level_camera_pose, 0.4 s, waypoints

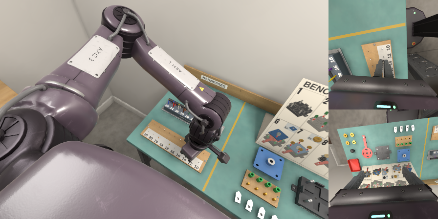R 533 319 75, 0 100 0, -82 0 57, 110. L 109 592 208, 0 100 0, -76 0 -65, 4. Base. Head 35 54. Camera 640, 0 81 58, 100 0 0
R633580269500600500418500557110 L527648302500600500424500435004 B500500500 E500500

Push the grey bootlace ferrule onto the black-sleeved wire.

L531632317500600500424500435000 E499500
